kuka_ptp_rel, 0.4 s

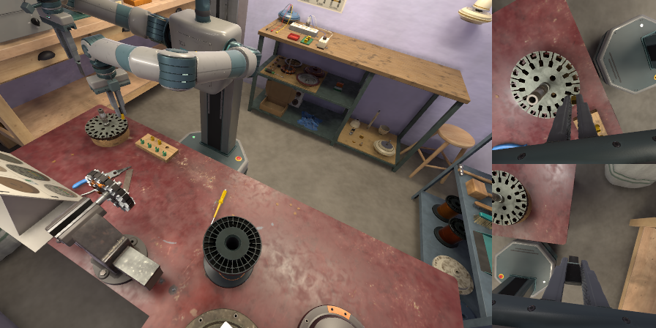R joints 115 74 -84 124 -67 110 -126, 416 -410 229, 0 -1 -100, 0 -100 1, 25. L joints 106 1 -97 100 -75 82 -10, 481 -119 112, 0 1 -100, -96 28 1, 11. Torso joints 543. Base. Camera 961 637 747, -62 -22 -75, -46 88 13

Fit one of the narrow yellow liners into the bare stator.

R: GRIP(15.8)
L: PTP_REL {A1 -1.29, A2 -1.67, A3 -0.79, A4 -1.43, A5 -1.22, A6 -0.62, A7 -0.34}
L: GRIP(8.2)
